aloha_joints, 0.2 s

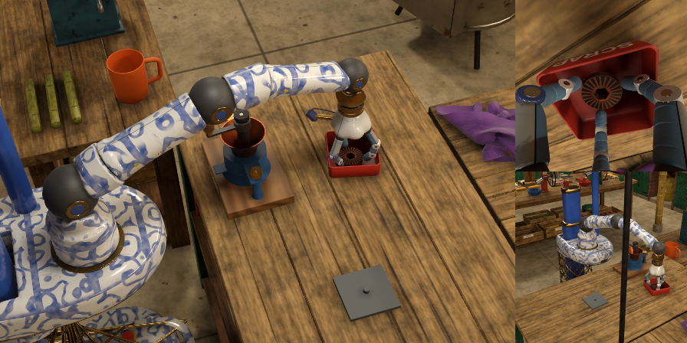R joints -7 64 2 44 -2 70 -22, 697 94 824, 3 1 -100, 86 51 3, 60, tips 0 -38 146, 33 19 146, -33 19 146. Torso joints 464. Base. Camera 179 -1192 2295, 15 66 -74, 96 -27 -5
[-0.129, 1.111, 0.043, 0.774, -0.038, 1.230, -0.378, 0.42, 0.000, -0.038, 0.146, 0.033, 0.019, 0.146, -0.033, 0.019, 0.146, 0.464, 0.000, 0.000, 0.000]

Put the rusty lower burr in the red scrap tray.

[-0.131, 1.079, 0.044, 0.751, -0.037, 1.284, -0.378, 0.42, 0.000, -0.039, 0.146, 0.033, 0.019, 0.146, -0.034, 0.019, 0.146, 0.464, 0.000, 0.000, 0.000]
